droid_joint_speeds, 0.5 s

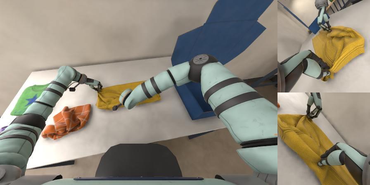R joints 95 18 -104 99 63 -77 129, 437 78 34, 0 0 -100, 97 26 0, 0, tips 13 34 106, 18 43 106, 3 39 106. L joints 39 45 -19 72 116 -94 -42, 530 284 28, 1 -7 -100, -21 98 -7, 0, tips 12 -29 105, 18 -40 105, 3 -40 104. Torso joints 248. Base. Head 0 48. Camera 134 2 563, 57 0 -82, 0 -100 0

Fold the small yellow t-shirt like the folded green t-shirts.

[0.00, -0.02, 0.01, -0.01, 0.01, -0.01, 0.00, 1.00, 0.000, 0.000, 0.000, 0.000, 0.000, 0.000, 0.000, 0.000, 0.000, 0.00, 0.00, 0.00, 0.00, 0.00, 0.00, 0.00, 1.00, 0.000, 0.000, 0.000, 0.000, 0.000, 0.000, 0.000, 0.000, 0.000, 0.000, 0.000, 0.000, 0.000, 0.00, 0.00]
